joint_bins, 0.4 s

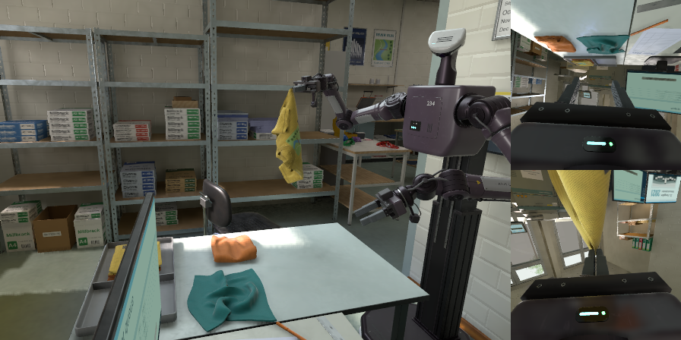R joints 47 60 -11 112 -52 -7 85, 611 -221 666, 83 54 -14, -55 84 -1, 3. L joints -12 43 0 114 -27 -25 49, 556 261 278, 82 -27 -50, 30 95 -1, 60. Torso joints 851. Base. Camera 1134 1093 662, -26 -94 -24, -97 26 2

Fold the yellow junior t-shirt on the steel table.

131 109 112 117 122 170 100 4 110 148 144 122 108 194 120 139 127 128 128 128
